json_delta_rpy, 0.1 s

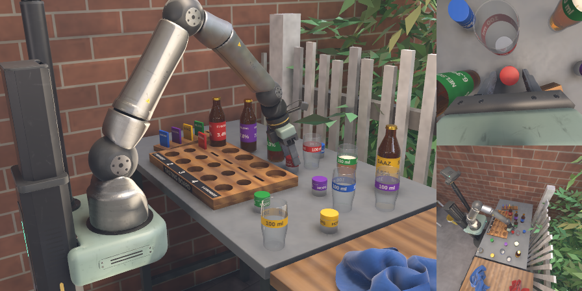R 600 16 43, 33 -9 -94, -26 -97 0, 57. Base. Camera -235 -1000 522, 47 83 -32, 86 -50 -3

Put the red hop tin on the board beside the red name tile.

{"arm": {"grip": 0.32}}
